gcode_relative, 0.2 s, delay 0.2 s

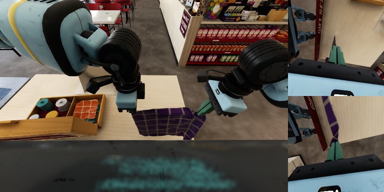R 293 -206 295, 0 21 -98, 100 -4 -1, 2. L 298 42 308, 1 0 -100, 100 -1 1, 2. Base. Head 0 52. Camera 104 0 625, 62 0 -78, 0 -100 0

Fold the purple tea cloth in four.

T1 G91 G1 X0.6 Y-0.9 Z-6.9 A0.0 B0.0 C0.0 S0.0
T2 G91 G1 X1.1 Y0.0 Z-5.0
